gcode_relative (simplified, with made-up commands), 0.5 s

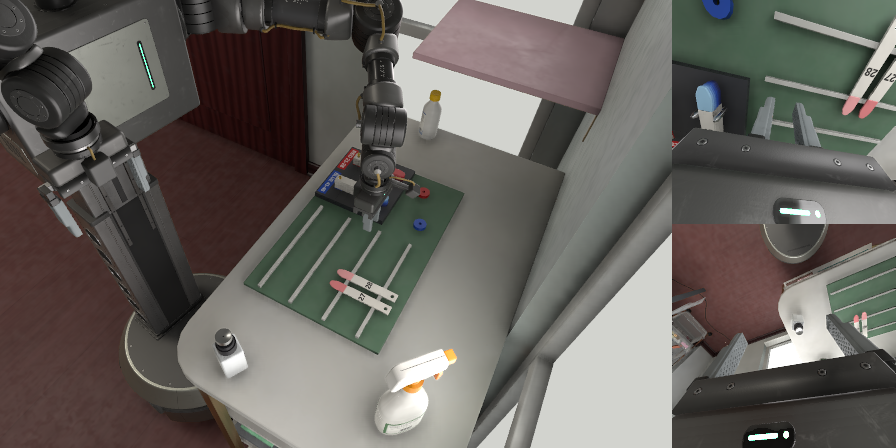R 340 -160 405, 0 0 -100, 0 100 0, 110. L 530 303 86, 0 0 -100, 17 -99 0, 26. Base. Camera 908 -328 952, -39 51 -77, 78 63 2

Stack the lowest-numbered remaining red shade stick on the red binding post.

T2 G91 G1 X70.6 Y-116.7 Z-5.3 A0.0 B0.3 C0.0 S26.2
